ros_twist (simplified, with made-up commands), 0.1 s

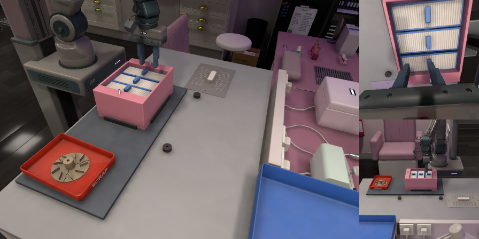R 472 -117 1026, 0 0 -100, -100 1 0, 40. Base. Camera 804 -760 1399, -24 72 -65, 94 35 5

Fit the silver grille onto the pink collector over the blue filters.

twist: {linear: {x: 0.124, y: 0.195, z: -0.001}, angular: {x: 0.00, y: 0.00, z: 0.00}}
gripper: {position: 0.040}
cmd_vel: {linear: {x: 0.000, y: 0.000}, angular: {z: 0.00}}
